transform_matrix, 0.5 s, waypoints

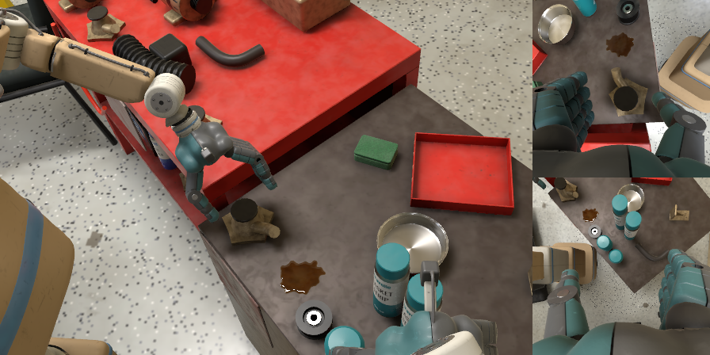R 626 11 391, -3 39 -92, 100 1 -3, 156, tips 0 -96 181, 43 93 184, 14 93 184, -14 93 184, -43 93 184. L 281 450 131, 45 -30 -84, -78 -59 -20, 117, tips 0 73 180, 43 -70 184, 14 -70 184, -14 -70 184, -43 -70 184. Camera 561 -241 1136, -17 58 -80, 98 11 -13
right matrix: 0.001 1.000 -0.031 0.626 0.922 0.011 0.386 0.011 0.386 -0.029 -0.922 0.391; gripper: 0.156; thumb: 0.000 -0.096 0.181; index: 0.043 0.093 0.184; middle: 0.014 0.093 0.184; ring: -0.014 0.093 0.184; little: -0.043 0.093 0.184
left matrix: 0.437 -0.781 0.445 0.281 -0.749 -0.591 -0.301 0.450 0.498 -0.201 -0.843 0.131; gripper: 0.117; thumb: 0.000 0.073 0.180; index: 0.043 -0.070 0.184; middle: 0.014 -0.070 0.184; ring: -0.014 -0.070 0.184; little: -0.043 -0.070 0.184

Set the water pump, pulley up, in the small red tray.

right matrix: 0.000 1.000 -0.030 0.626 0.922 0.011 0.387 0.011 0.387 -0.028 -0.922 0.391
left matrix: 0.437 -0.781 0.445 0.282 -0.748 -0.591 -0.301 0.451 0.499 -0.202 -0.843 0.117; gripper: 0.104; thumb: 0.000 0.064 0.180; index: 0.043 -0.062 0.184; middle: 0.014 -0.062 0.184; ring: -0.014 -0.062 0.184; little: -0.043 -0.062 0.184
